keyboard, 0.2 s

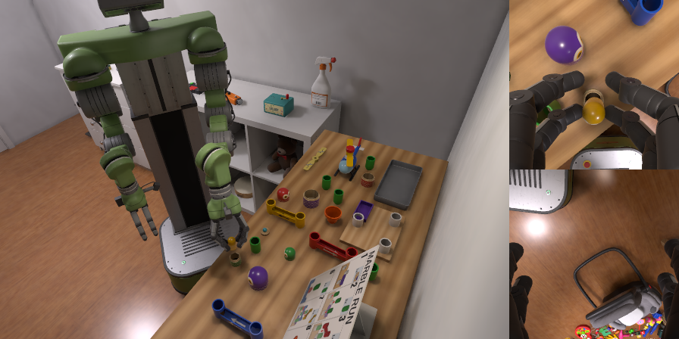R -445 794 711, 2 100 -1, 47 -1 -88, 126, tips 18 -74 147, 18 74 147, -18 74 147, -18 -74 147. L -123 734 555, 11 92 -39, -96 0 -29, 19, tips 18 18 147, 18 -17 146, -18 -18 147, -18 18 146. Base. Camera 858, -5 64 77, 100 8 0

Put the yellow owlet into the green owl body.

L> f15 x1 ring 0 0 1
